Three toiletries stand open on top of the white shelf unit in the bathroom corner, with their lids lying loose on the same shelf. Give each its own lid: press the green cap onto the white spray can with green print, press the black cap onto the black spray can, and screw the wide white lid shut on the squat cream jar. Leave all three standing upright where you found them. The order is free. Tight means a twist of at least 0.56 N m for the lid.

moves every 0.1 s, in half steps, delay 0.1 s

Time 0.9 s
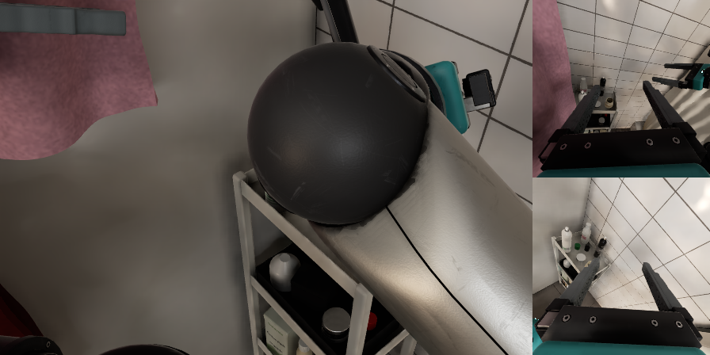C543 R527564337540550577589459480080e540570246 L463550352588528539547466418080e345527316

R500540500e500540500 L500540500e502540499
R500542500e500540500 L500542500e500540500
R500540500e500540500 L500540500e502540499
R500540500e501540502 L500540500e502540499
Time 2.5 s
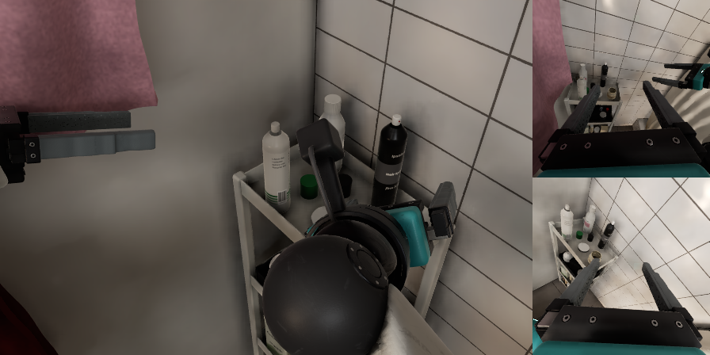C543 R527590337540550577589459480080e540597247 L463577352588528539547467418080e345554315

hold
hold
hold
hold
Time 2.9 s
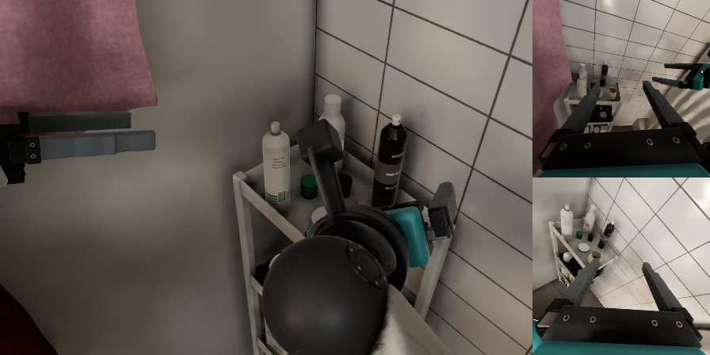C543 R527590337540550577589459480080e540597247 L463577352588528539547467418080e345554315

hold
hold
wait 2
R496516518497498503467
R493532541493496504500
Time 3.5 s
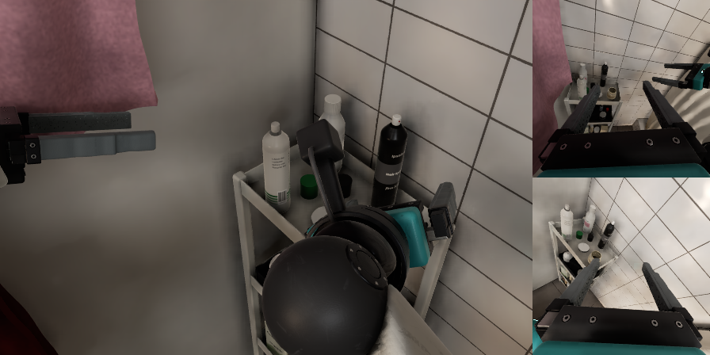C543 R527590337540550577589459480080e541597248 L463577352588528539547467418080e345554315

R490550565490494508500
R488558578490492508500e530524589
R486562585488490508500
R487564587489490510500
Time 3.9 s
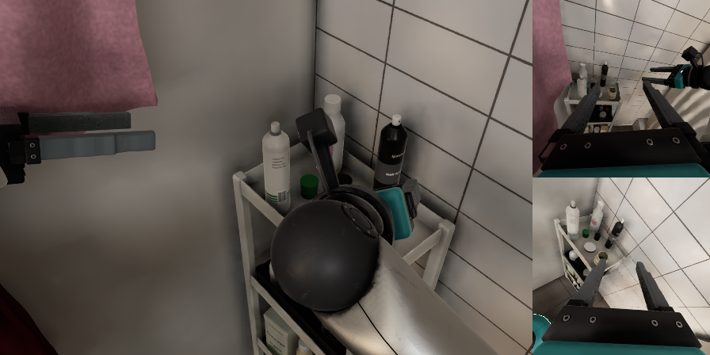C543 R525602351533558575592463488047e547603269 L463577352588528539547467418080e345554315

R490566588487490511500
R489564586487490511500
R488562589487490511500
R490564590488492508500
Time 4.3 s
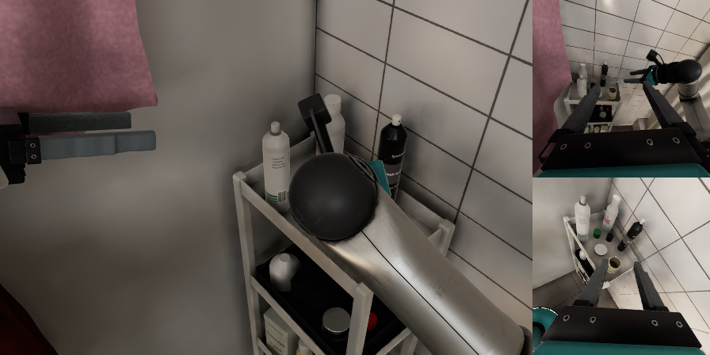C543 R523616370522568570596471498047e546618291 L463577352588528539547467418080e345554315

R491562592489490510500
R492560589487490511500
R494558589487490511500
R495560590485490511500
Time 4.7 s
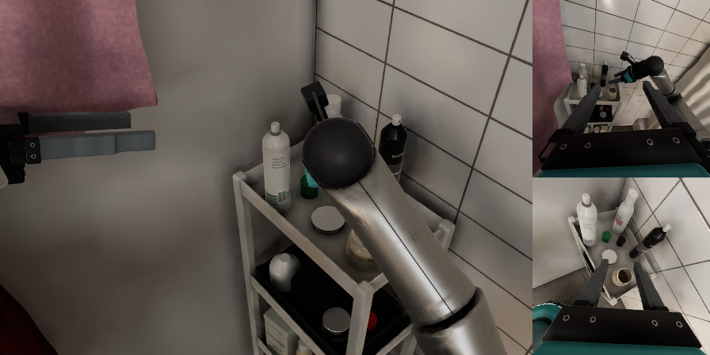C543 R521630389512576563597478508047e540625306 L463577352588528539547467418080e345554315

R497558592485488511500
R498558589486488513500
R499558585484488516500
R499556578482486515500
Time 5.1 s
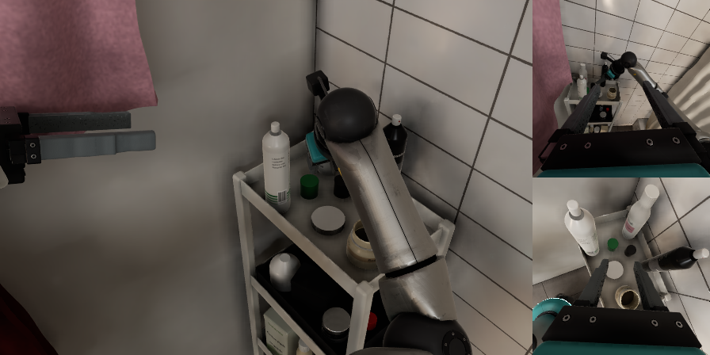C543 R520644408499584554598489518047e530627320 L463577352588528539547467418080e345554315

R496544558485488511500
R497530535491492510500
R501512515
R501502504501498502500
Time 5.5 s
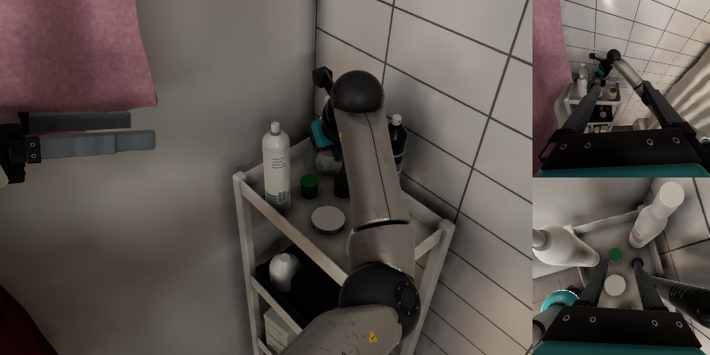C543 R519653418488589543596500526047e523624329 L463577352588528539547467418080e345554315

R503498501
hold
hold
hold
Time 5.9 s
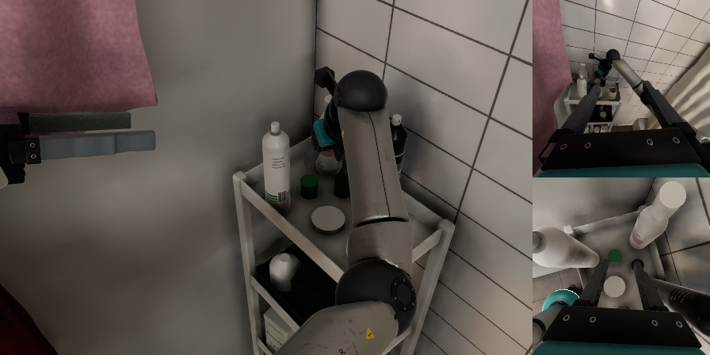C543 R519653418488589544596500527047e523624329 L463577352588528539547467418080e345554315

hold
hold
hold
hold
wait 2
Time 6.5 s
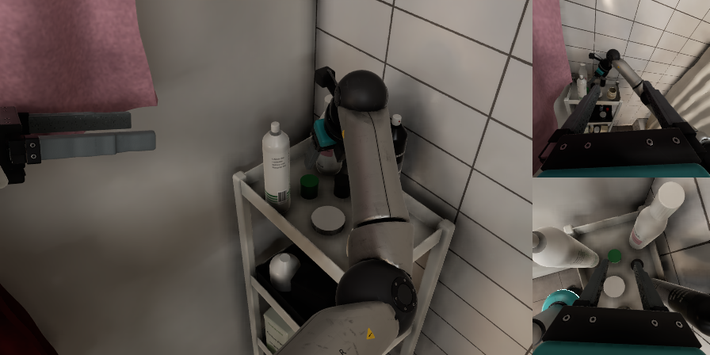C543 R519653419488589544596500527047e523624329 L463577352588528539547466418080e345554315

hold
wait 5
R494520506
R486542513
R479562518
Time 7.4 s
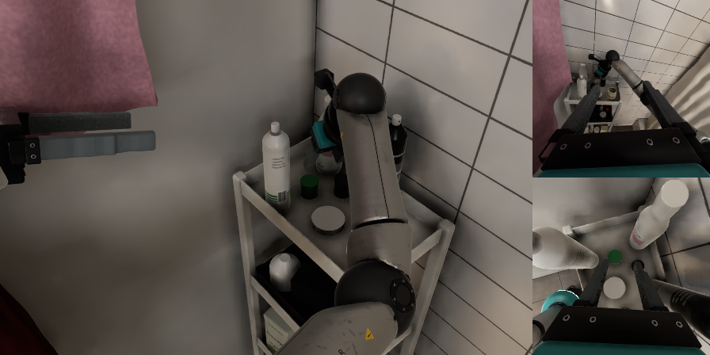C543 R518658420488589544596500527047e522626330 L463577352588528539547467418080e345554315

R477568520
R481564519
R488556515
R491544511
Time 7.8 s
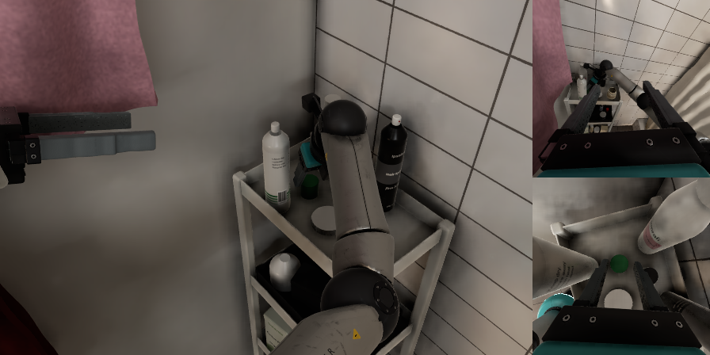C543 R514671423488589544596500527047e519631331 L463577352588528539547466418080e345554315

R496534508
R499520504
hold
hold
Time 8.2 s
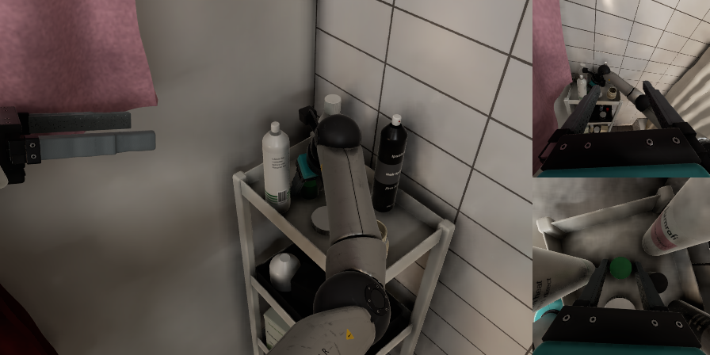C543 R514676424488589544596500527047e517632331 L463577352588528539547467418080e345554315

R500498500500500500460
R500500500500502500460
R500500500500500500460
R500500500500500500463
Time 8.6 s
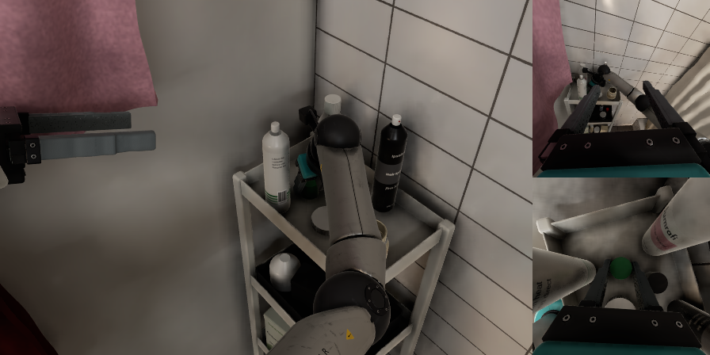C543 R514676424488589544596500527035e517632331 L463577352588528539547467418080e345554315

hold
hold
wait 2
R504478499500502500500
R509454497500506500500
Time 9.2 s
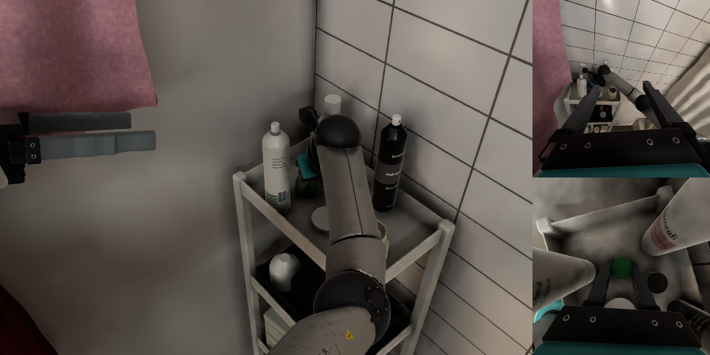C543 R514676424488589544596500526033e518632331 L463577352588528539547466418080e345554315

R518428490500510500500
R522412484500514500500
R521404474498516501500
R514402466498516501500e518470492
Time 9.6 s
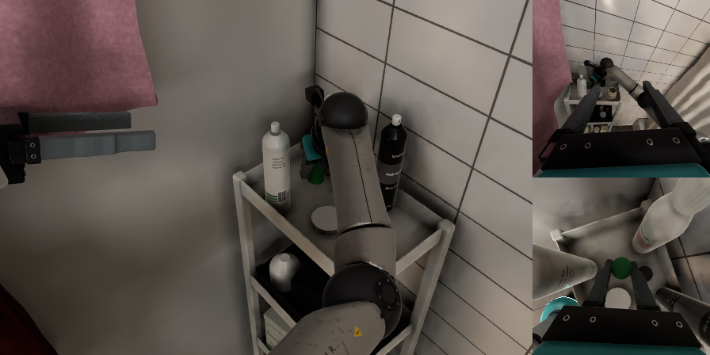C543 R518659422492589545598500518033e522625330 L463577352588528539547467418080e345554315

R500406458500516500500e518480490
R487410454500518500500
R468418454498518501500
R449426460498516501500e500468506
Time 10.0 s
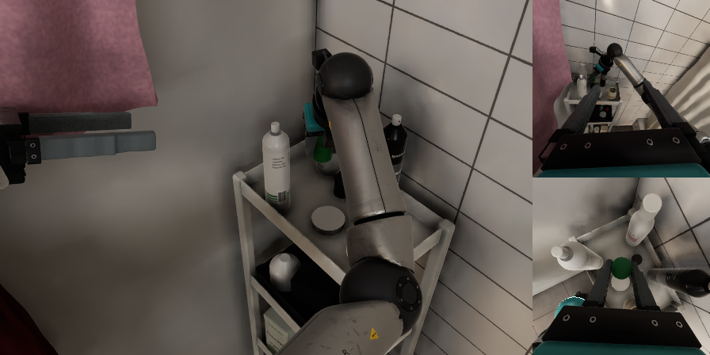C543 R517639413498589546600500505033e525620329 L463577352588528539547466418080e345554315

R432436468498516501500e500456506
R428450476498514501500e498450507
R442466484498510501500e494456508
R457478491498506501500e494470508
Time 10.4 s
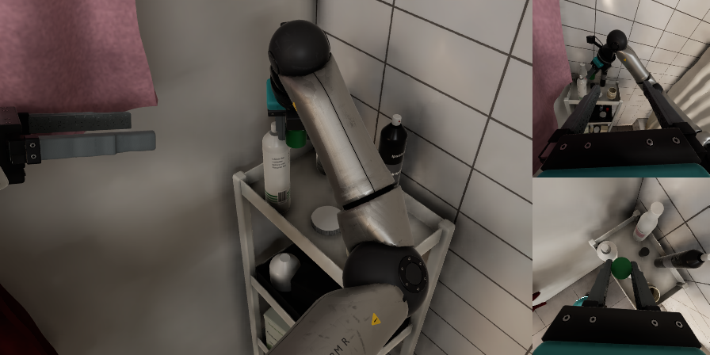C543 R503626407503589546600500494033e524611330 L463577352588528539547467418080e345554315

R478490497e494484502
R491498499
hold
hold
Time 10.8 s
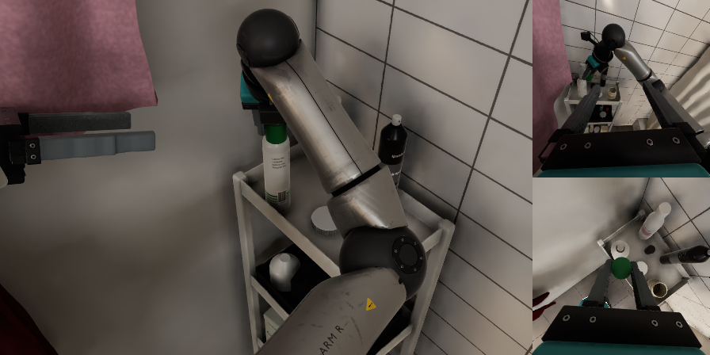C543 R499624407503589545600500492033e524609331 L463577352588528539547467418080e345554315

hold
hold
hold
hold
hold
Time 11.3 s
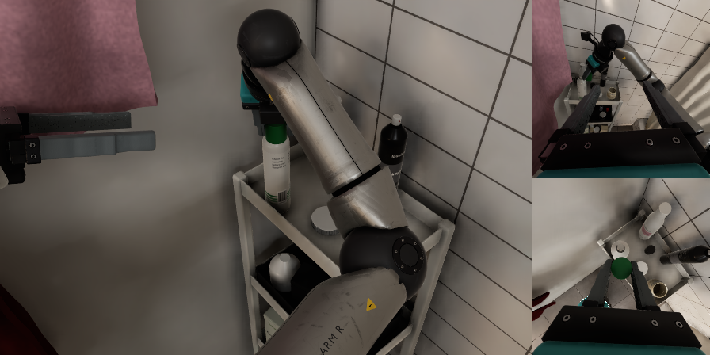C543 R499624407503589545600500492033e524609331 L463577352588528539547467418080e345554315

hold
hold
hold
hold
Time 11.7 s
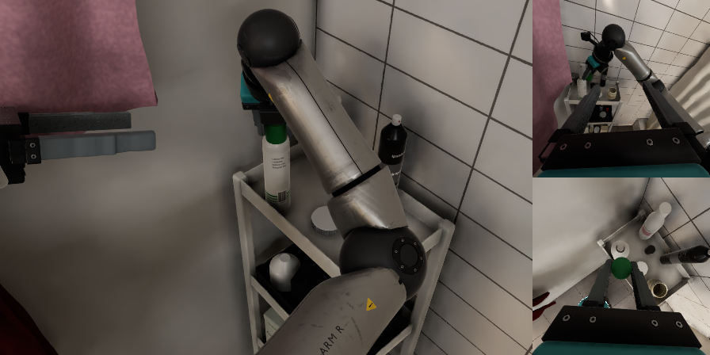C543 R499624407503589545600500492033e524609331 L463577352588528539547467418080e345554315

hold
hold
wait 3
R499498515
R498498532
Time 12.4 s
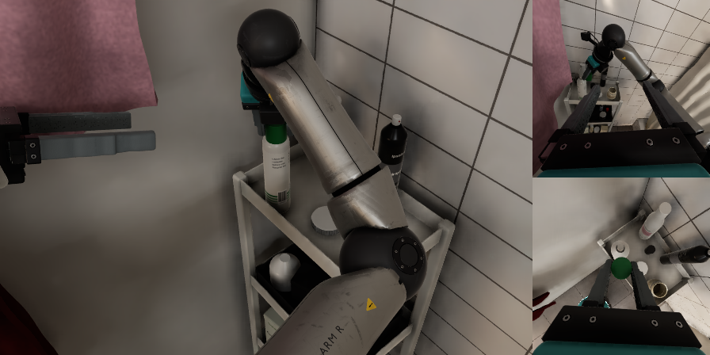C543 R499624407503589545600500492033e524609331 L463577352588528539547467418080e345554315

R498498543
R500498542
R499498534
R499500523
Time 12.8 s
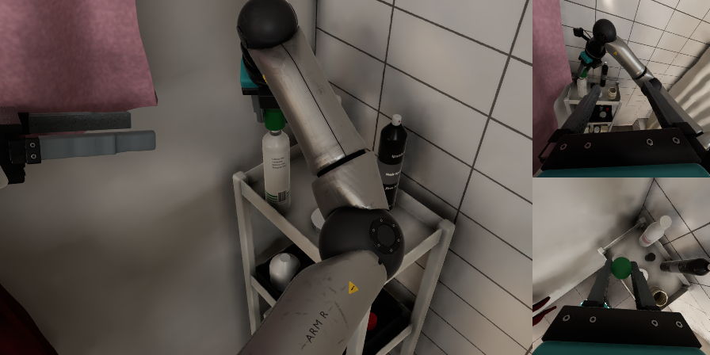C543 R498624415503589545600500493033e519606335 L463577352588528539547467418080e345554315

R500504513
R501510504
R500520500
R500524500
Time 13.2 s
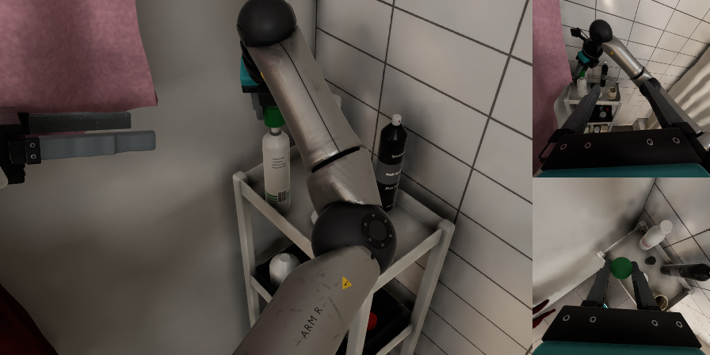C543 R498625418504589545600500492034e517606336 L463577352588528539547467418080e345554315

R500528500
R500528500
R500526500
R500524500
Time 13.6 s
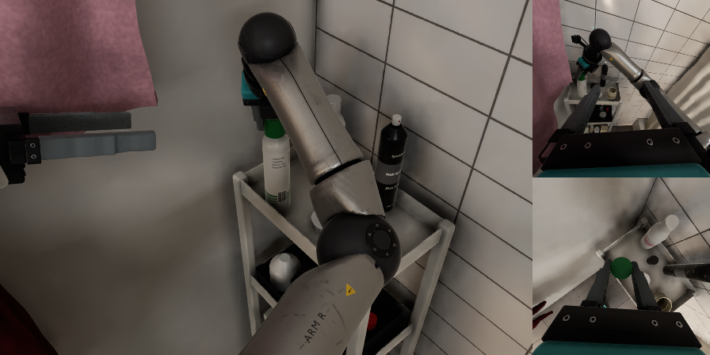C543 R498631418504589546600500492035e518610335 L463577352588528539547467418080e345554315

R500526500
R500532500
hold
R500530500496500501500
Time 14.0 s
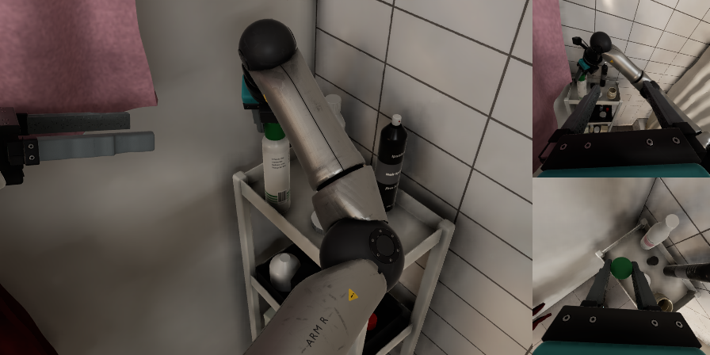C543 R499631417504588547600500492035e519611335 L463577351588528539547467418080e345554315

R501518502
R500506500
R498494501
R497486499
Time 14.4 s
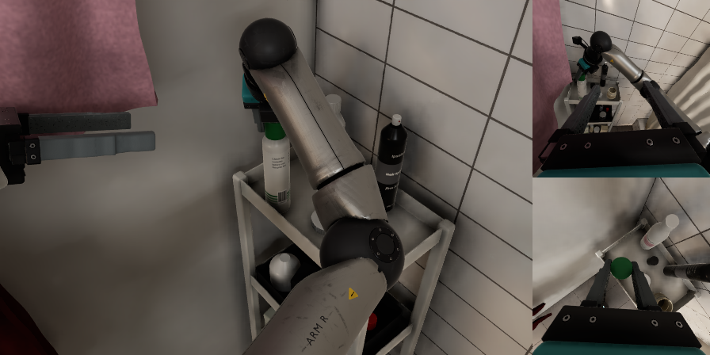C543 R499631418504589546600500492035e519610335 L463577352588528539547466418080e345554315

R499484498
hold
hold
hold
hold
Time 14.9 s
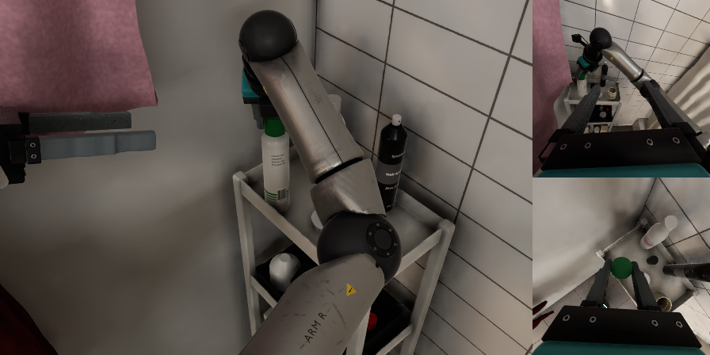C543 R499630417503589545600500492035e518609335 L463577352588528539547467418080e345554315

R500506500
R500514500500500500512
R500512500
hold
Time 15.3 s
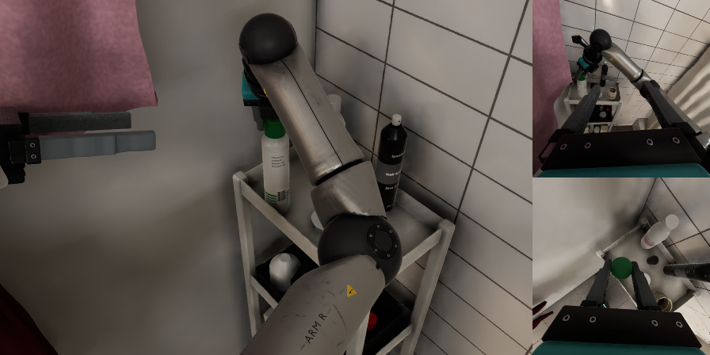C543 R498631417503589545600500492035e518610335 L463577352588528539547467418080e345554315

hold
hold
hold
hold
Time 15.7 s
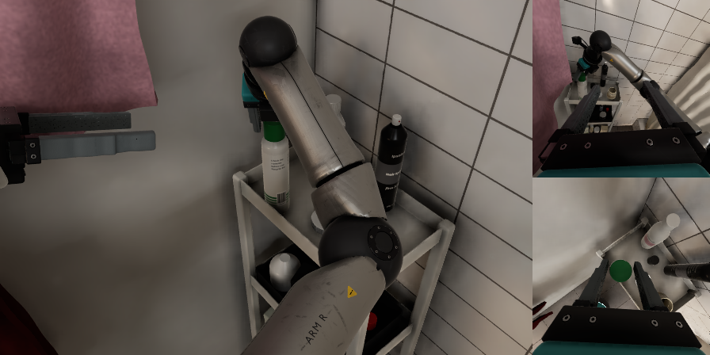C543 R498631417503589545600500492047e519610335 L463577352588528539547467418080e345554315

hold
hold
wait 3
R501488483500504500500
R505478465500510500500
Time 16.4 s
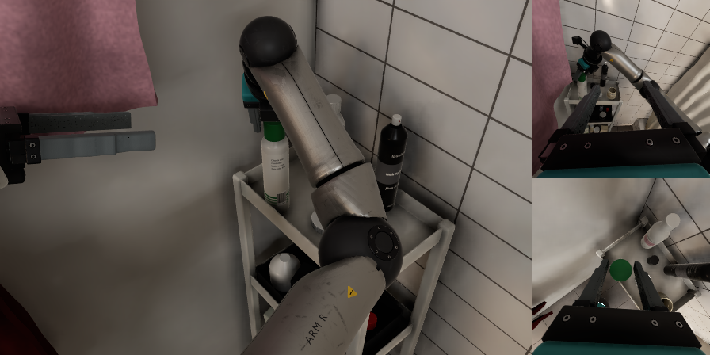C543 R498631416504589545600500491047e519610334 L463577352588528539547466418080e345554315

R522484446502514499500
R542500437502516499500
R564526457500518500500
R576548489498516501500
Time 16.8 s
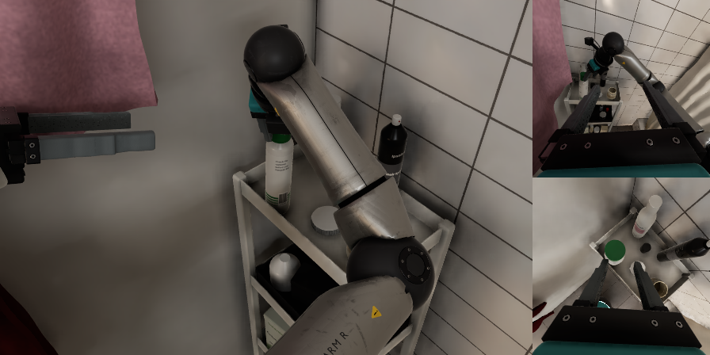C543 R507630405510588546598500480047e528612327 L463577352588528539547467418080e345554315

R573562517498514501500
R566568533500512500500
R555574543502510499500
R548578547502510499500
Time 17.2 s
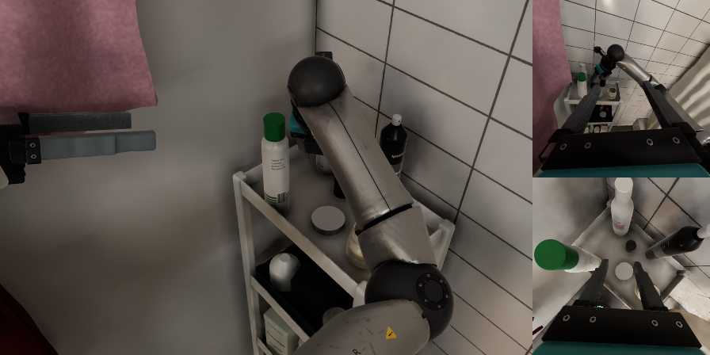C543 R521645411514589545596500471047e530618324 L463577352588528539547467418080e345554315

R536578545500508500500
R527574542502506499500
R517560530502506499500
R509544520
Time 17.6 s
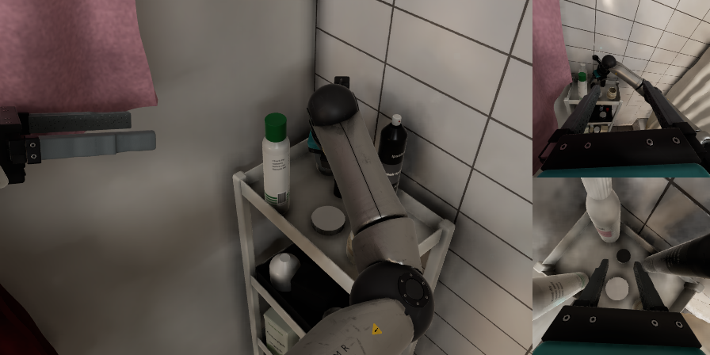C543 R528660419516588544594500466047e526623327 L463577352588528539547467418080e345554315

R502522512
hold
R500500500
hold
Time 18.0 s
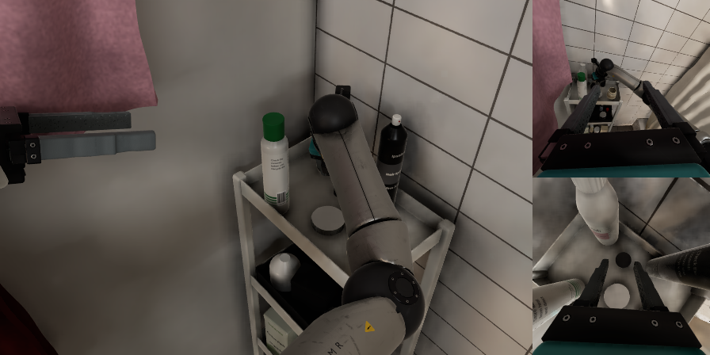C543 R528663420516588544594500465047e525623328 L463577352588528539547467418080e345554315

hold
hold
hold
hold
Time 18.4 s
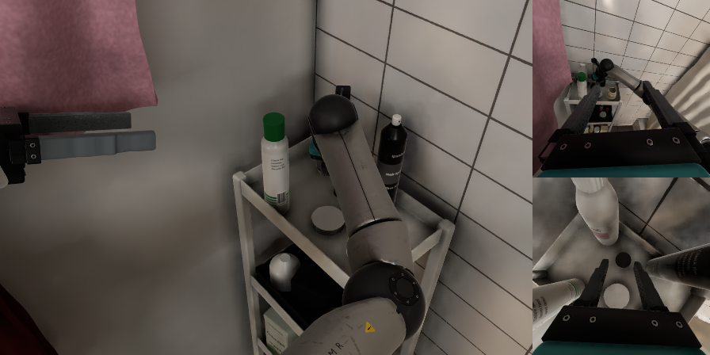C543 R528663420516588544594500465047e525624328 L463577352588528539547467418080e345554315

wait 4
R504516507
R511532515
R512540517
R509540514
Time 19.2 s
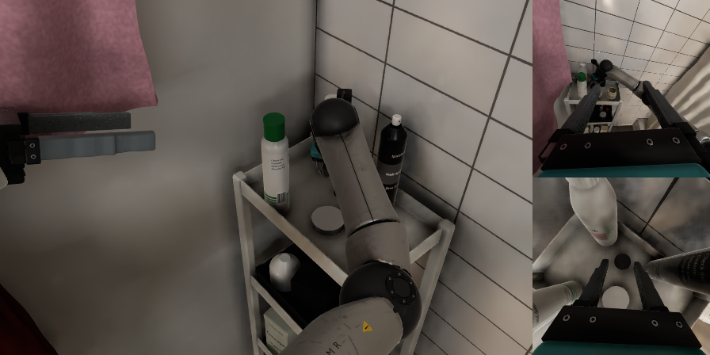C543 R530668422516588544594500465047e523625329 L463577352588528539547467418080e345554315

R505536509
R503530508
R501518504
hold
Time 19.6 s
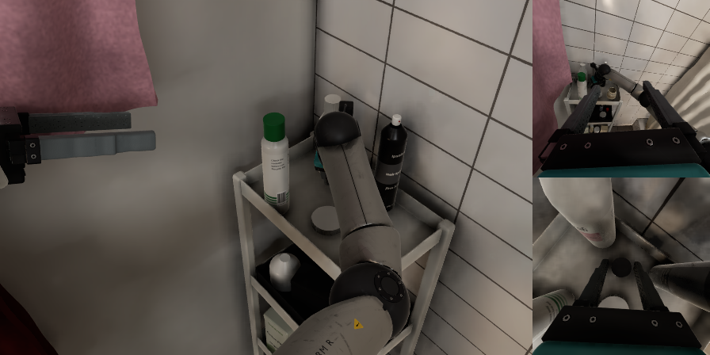C543 R531674424516588544594500465047e521627330 L463577352588528539547467418080e345554315

hold
R502498499500500500460
R500500500500500500460
R500500500500502500460
